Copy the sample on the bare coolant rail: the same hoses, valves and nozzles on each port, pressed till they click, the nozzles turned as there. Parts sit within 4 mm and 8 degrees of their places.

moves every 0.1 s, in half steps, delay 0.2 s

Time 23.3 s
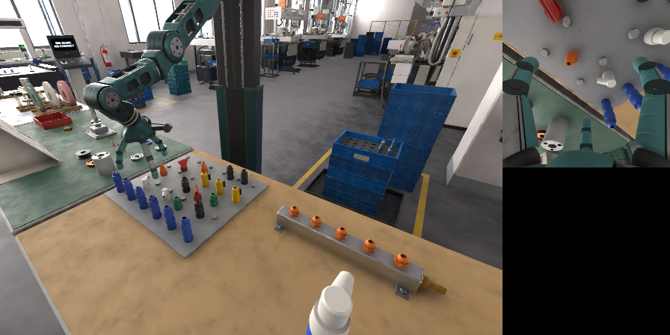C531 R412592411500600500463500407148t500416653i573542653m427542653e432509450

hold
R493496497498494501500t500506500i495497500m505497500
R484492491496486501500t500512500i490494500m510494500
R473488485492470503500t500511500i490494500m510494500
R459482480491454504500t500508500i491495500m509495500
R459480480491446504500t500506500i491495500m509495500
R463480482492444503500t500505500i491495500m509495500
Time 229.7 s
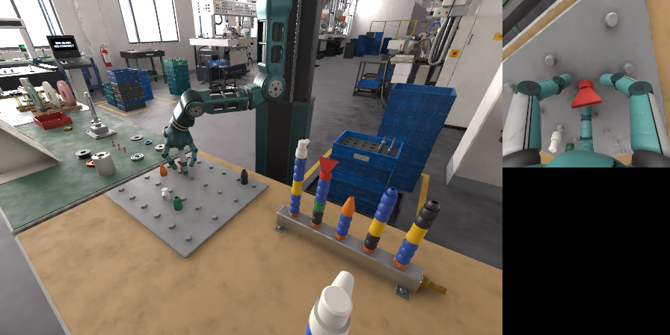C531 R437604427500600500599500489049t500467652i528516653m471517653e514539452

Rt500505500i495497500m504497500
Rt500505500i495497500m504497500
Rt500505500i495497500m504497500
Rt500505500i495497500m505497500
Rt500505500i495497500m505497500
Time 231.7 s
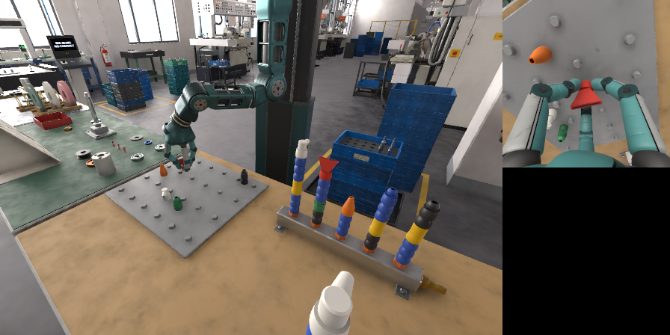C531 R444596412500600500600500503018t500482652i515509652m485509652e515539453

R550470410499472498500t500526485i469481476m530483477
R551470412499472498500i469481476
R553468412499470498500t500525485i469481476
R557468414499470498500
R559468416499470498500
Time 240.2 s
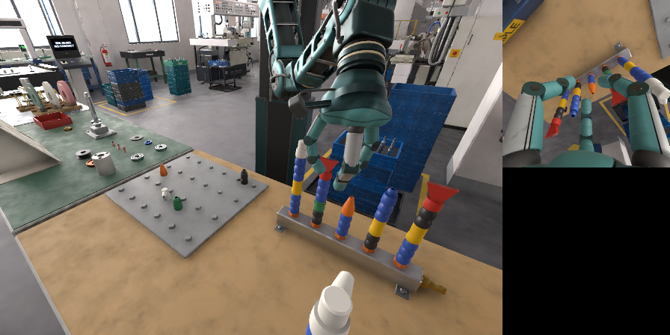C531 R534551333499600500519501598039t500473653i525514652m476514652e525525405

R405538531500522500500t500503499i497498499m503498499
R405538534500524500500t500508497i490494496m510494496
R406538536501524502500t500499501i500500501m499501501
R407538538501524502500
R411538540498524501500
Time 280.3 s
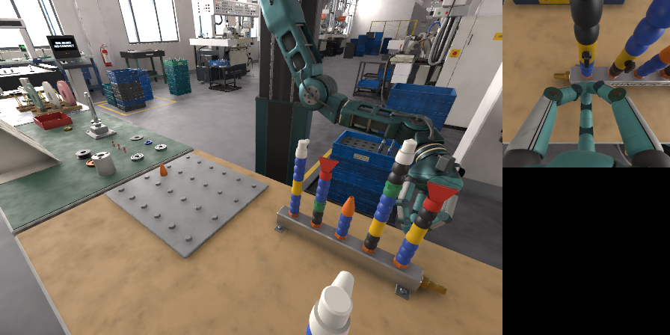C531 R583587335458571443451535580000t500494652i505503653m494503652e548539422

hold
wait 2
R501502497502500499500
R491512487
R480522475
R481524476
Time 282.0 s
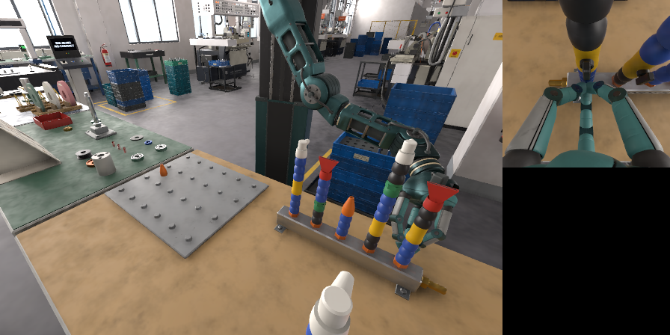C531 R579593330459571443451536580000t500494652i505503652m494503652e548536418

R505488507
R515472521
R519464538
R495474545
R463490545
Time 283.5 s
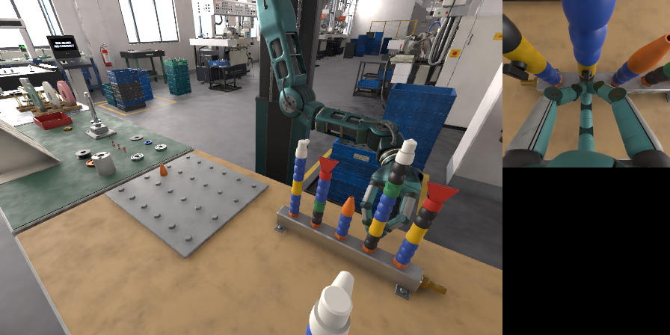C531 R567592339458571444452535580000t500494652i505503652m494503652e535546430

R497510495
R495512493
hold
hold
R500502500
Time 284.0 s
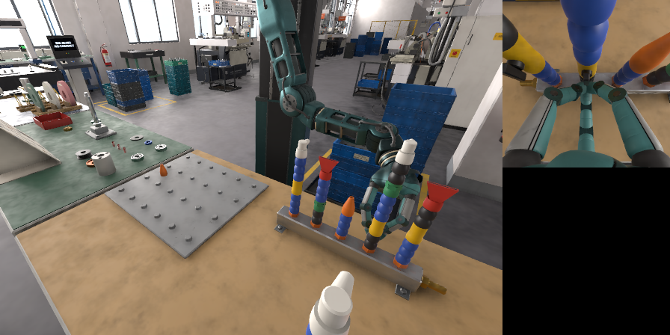C531 R567593339458571443451536580000t500494652i505503652m494503652e535546429

R505490507
R515472521
R519462538
R486474551
R447492556
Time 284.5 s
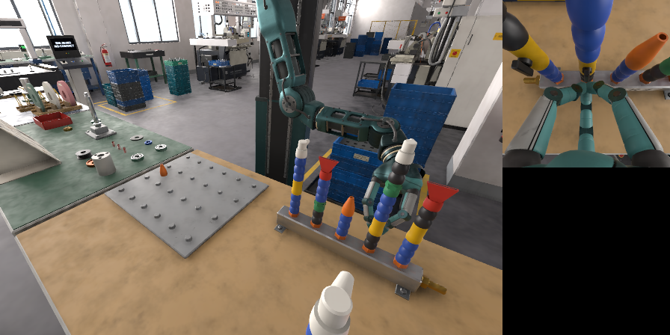C531 R569589341459571444452535580000t500494652i505503652m494503652e535546431

R424500555
R423500553
R424500552
R429504549
R446514518
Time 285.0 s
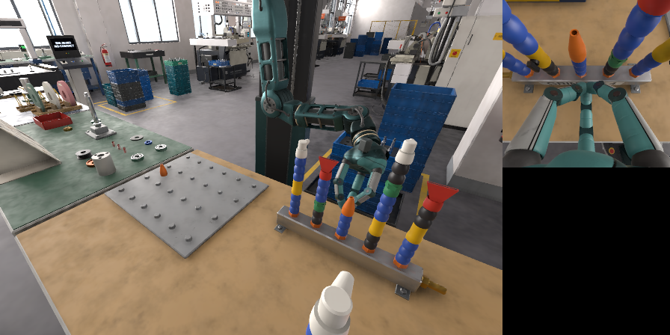C531 R554587356459572444451535580000t500494652i505503652m494503652e521551444

R466522487
R481524476
R490518482
R495514489
R495510493
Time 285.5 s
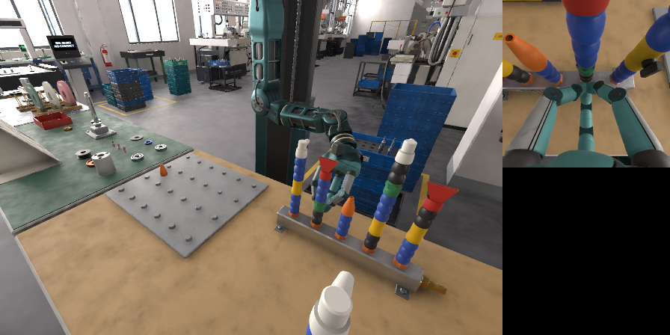C531 R543591357459572444452535580000t500494652i505503652m494503652e512552451

R495508496
R495510496
R494510495
R495512493
hold
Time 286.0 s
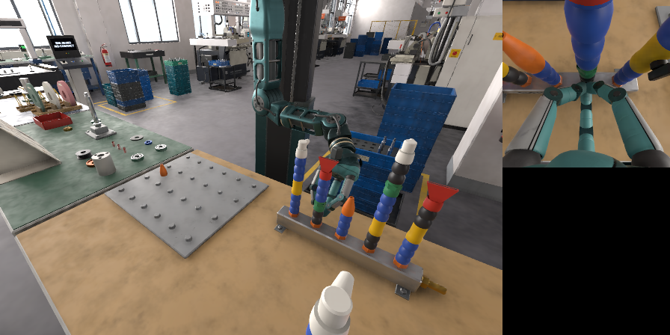C531 R543593356459571443451536580000t500494652i505503652m494503652e513552450

hold
R500502500
R505488507
R515472521
R521464537
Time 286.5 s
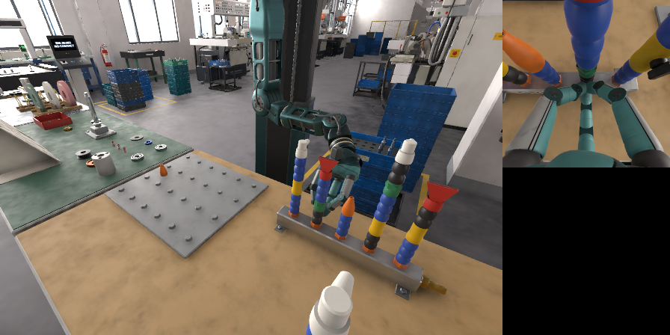C531 R543592357458571444452535580000t500494652i505503652m494503652e513552451

R495476545
R462490543
R444500541
R443502534
R455514509
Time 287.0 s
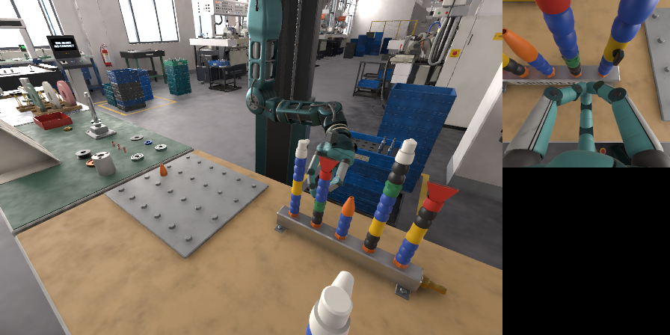C531 R539587368459571444451535580000t500494652i505503652m494503652e505551458

R469524483
R484522477
R491516484
R495514489
R495510493
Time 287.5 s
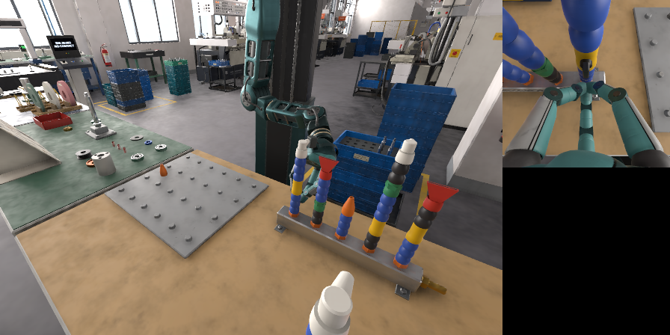C531 R531591366458572444452535580000t500494652i505503652m494503652e502551462

R495508496
R495510496
R495512493
R494514495
hold
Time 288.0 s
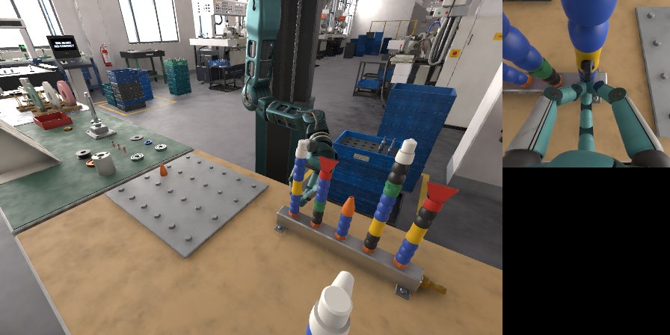C531 R531593365458571443451535580000t500494652i505503652m494503652e503551461

hold
R500502500
R505490507
R514472520
R528460534
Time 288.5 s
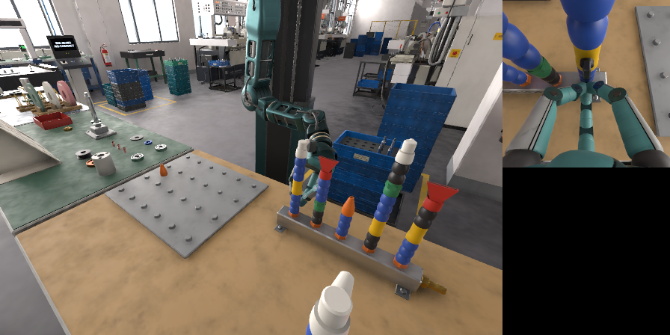C531 R531592366458571444451535580000t500494652i505503652m494503652e503551462

R551456525501502497500t500514489i480488482m520489483
R571454507502504496500t500491498i504502496m496502496
R583454501505504494500t500474501i521512500m479512500
R585456507507504493500t500477502i523513502m477513502
R585456517510504493500t500483502
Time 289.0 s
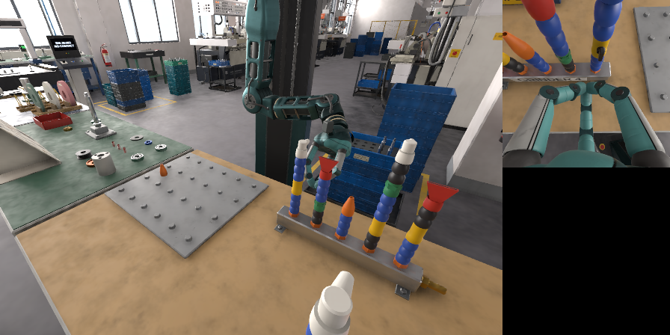C531 R546580371460573445454535581011t500483651i511506650m489506650e507552454

R580456528512502492500t500494500
R564464529510500493500
R546474524508500497500
R525486512506500498500
R509496503
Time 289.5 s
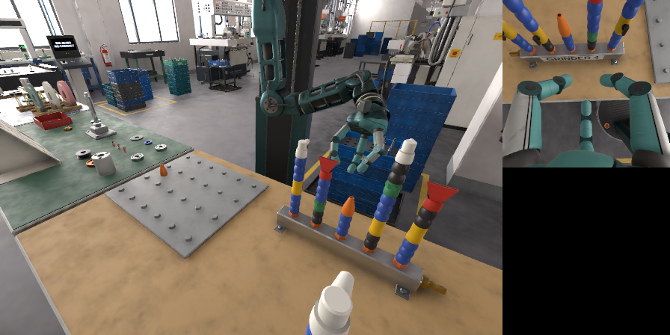C531 R564571377463579452457531585050t500467653i529517653m471517653e522551446

hold
hold
hold
hold
hold
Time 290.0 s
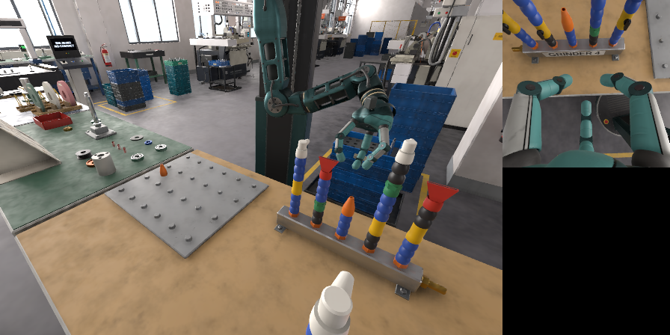C531 R566570377463580453457530585050t500467653i529517653m471517653e523551446

hold
hold
hold
hold
hold
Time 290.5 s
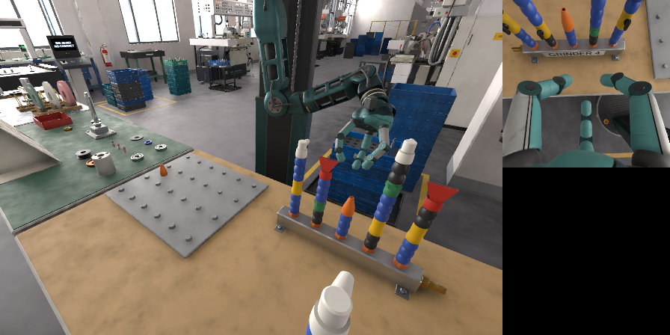C531 R566570377463580453457530585050t500467653i529517653m471517653e523551446

hold
hold
hold
hold
hold
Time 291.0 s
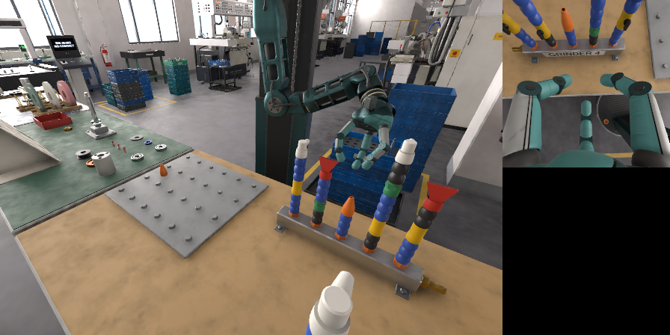C531 R566570377463580453457530585050t500467653i529517653m471517653e523551446

done
